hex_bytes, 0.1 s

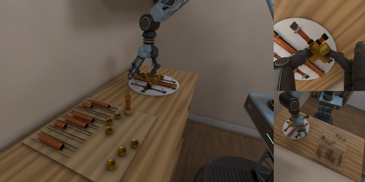R 58 331 836, -3 100 -2, -97 -3 -24, 43, tips 0 -35 176, 30 105 172, 0 32 177, -30 96 176. Base. Camera 437, 0 47 88, 100 -1 0

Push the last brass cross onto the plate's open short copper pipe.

8027FF8B0800800800D0A800800800800800800800800800800800800800800800
